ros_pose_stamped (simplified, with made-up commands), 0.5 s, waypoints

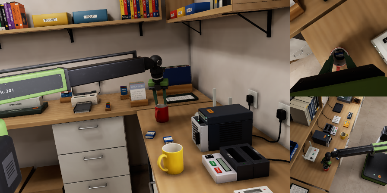R 546 -804 119, 23 -9 -97, -34 -94 0, 41. Camera -847 -584 539, 96 -9 -26, -12 -99 -9
pose: {position: {x: 0.5460, y: -0.8043, z: 0.1194}, orientation: {x: 0.978, y: -0.172, z: 0.120, w: 0.024}}
gripper: {position: 0.0412}

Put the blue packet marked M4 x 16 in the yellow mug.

pose: {position: {x: 0.4027, y: -0.7326, z: 0.1913}, orientation: {x: 0.906, y: -0.163, z: 0.390, w: 0.038}}
gripper: {position: 0.0602}
